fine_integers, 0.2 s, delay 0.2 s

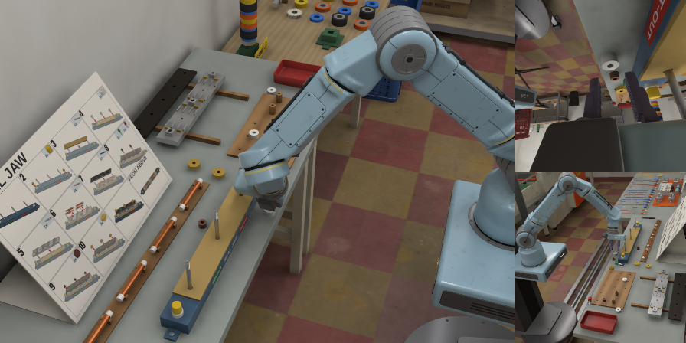R 534 143 44, 0 -43 -90, 100 0 0, 32. Base. Camera 238 1097 1003, 25 -71 -66, -94 -33 0
53419,14295,4444,19690,19728,-4489,3154,0,0,0

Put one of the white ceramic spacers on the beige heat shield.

53445,14290,2476,19687,19737,-4491,3154,-2,1,0
